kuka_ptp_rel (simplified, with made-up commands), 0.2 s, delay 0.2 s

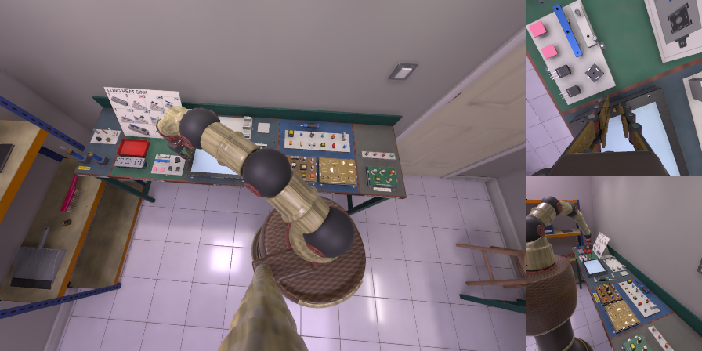R joints -36 64 22 50 0 43 -14, 634 446 39, 0 0 -100, 77 -64 0, 20. Torso joints 423. Base. Camera 35 184 1053, 34 -10 -93, -27 -96 1

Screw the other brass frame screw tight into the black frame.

PTP_REL {A1 -0.13, A2 -0.26, A3 0.19, A4 0.32, A5 0.01, A6 -0.11, A7 -25.31}
